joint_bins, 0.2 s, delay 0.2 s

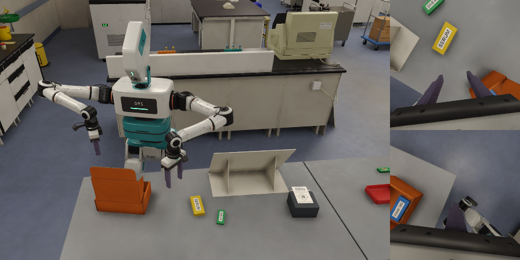R joints 123 56 -119 137 -78 76 -46, 310 -210 142, 0 0 -100, -86 -50 0, 0. L joints 102 54 -103 107 -84 84 -69, 445 256 122, 0 -1 -100, 86 -51 1, 74. Torso joints 307. Base. Camera 1526 520 1164, -83 -12 -55, -15 99 1

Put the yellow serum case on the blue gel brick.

128 128 128 128 127 128 128 0 129 135 122 104 129 126 48 154 129 128 128 128
